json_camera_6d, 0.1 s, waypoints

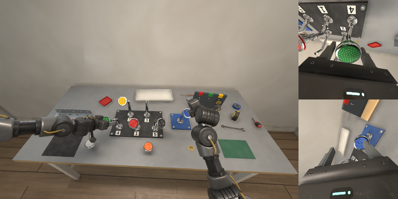R 248 43 716, 4 -14 99, 47 88 10, 87. L -265 140 785, 29 5 96, -93 -20 29, 74. Base. Head 3 45. Camera 838, 0 -71 -70
{"right": {"position": [0.248, 0.043, 0.716], "rotation": [0.883, -0.458, -0.099, 0.467, 0.878, 0.104], "gripper": 0.087}, "left": {"position": [-0.265, 0.140, 0.785], "rotation": [-0.210, 0.978, 0.014, -0.934, -0.204, 0.293], "gripper": 0.074}, "base": [0.000, 0.000, 0.000], "head": [0.048, 0.778]}

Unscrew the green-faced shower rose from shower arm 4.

{"right": {"position": [0.249, 0.043, 0.715], "rotation": [0.883, -0.460, -0.097, 0.468, 0.878, 0.100], "gripper": 0.087}, "left": {"position": [-0.265, 0.141, 0.785], "rotation": [-0.809, 0.546, 0.216, -0.511, -0.836, 0.200], "gripper": 0.074}, "base": [0.000, 0.000, 0.000], "head": [0.047, 0.774]}
